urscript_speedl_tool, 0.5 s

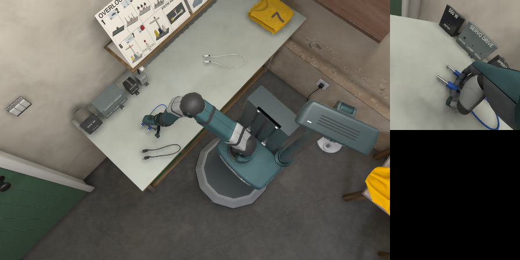R -286 1587 532, -6 99 -9, -85 0 52, 3, tips 18 32 107, 18 58 108, 6 43 72. Base. Camera 1583, -2 95 31, 100 2 0

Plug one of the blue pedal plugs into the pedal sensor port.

speedl(in_tool([0.006, 0.001, 0.003, -0.22, 0.65, 0.73]), a=5)
rq_move(250)
set_thumb([0.000, 0.000, 0.000])
set_index([0.000, 0.000, 0.000])
set_middle([0.000, 0.000, -0.002])
set_base([0.000, 0.000, 0.000])
